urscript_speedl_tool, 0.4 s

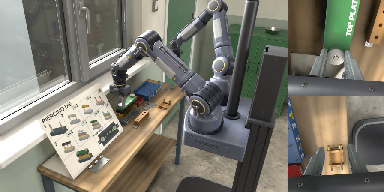R 202 690 1596, 0 100 0, 89 0 -46, 40. L -126 742 1308, 0 100 0, 91 0 -42, 29. Base. Camera 862, 0 46 89, 100 -1 0

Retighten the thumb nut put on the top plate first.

speedl(in_tool([0.000, 0.000, 0.000, 0.00, 0.00, 0.00]), a=5) # right
rq_move(162) # right
speedl(in_tool([0.000, 0.000, 0.000, 0.00, 0.00, 0.33]), a=5) # left
rq_move(255) # left
set_base([0.000, 0.000, 0.000])
